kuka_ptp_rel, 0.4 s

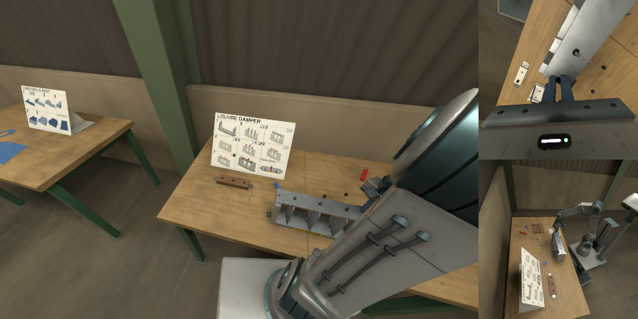R joints 35 3 -15 126 1 51 -164, 288 -268 177, 0 0 -100, 92 40 0, 8. Torso joints 464. Base. Camera 5 153 680, 72 3 -69, 4 -100 0

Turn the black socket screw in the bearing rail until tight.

PTP_REL {A1 -1.16, A2 -0.07, A3 -1.26, A4 0.07, A5 0.09, A6 -0.05, A7 28.50}
GRIP(0.0)
